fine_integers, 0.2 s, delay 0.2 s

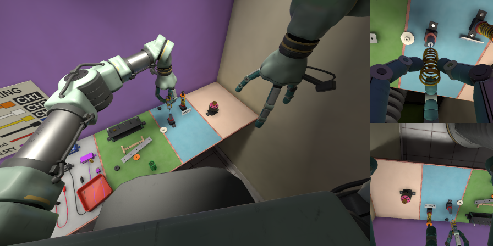R 356 -279 375, 0 0 -100, 0 100 0, 142, tips 0 -82 147, 71 41 147, -71 41 147. L 607 -5 192, 0 0 -100, 93 -37 0, 23, tips 0 17 147, 17 -11 146, -17 -10 146. Base. Camera 100 -13 667, 59 -9 -80, -14 -99 0
35636,-27945,37453,19,-31402,-40,14210,0,-8184,14667,7070,4080,14674,-7071,4080,14674,60662,-471,19177,-25982,-17650,22,2252,0,1732,14658,1730,-1095,14628,-1708,-1037,14621,0,0,0

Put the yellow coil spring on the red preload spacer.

35640,-27939,37449,18,-31400,-46,14210,0,-8180,14669,7068,4079,14675,-7068,4079,14675,60541,-488,13975,-25975,-17649,26,724,0,1214,14449,921,-753,14308,-984,-625,14306,0,8,2
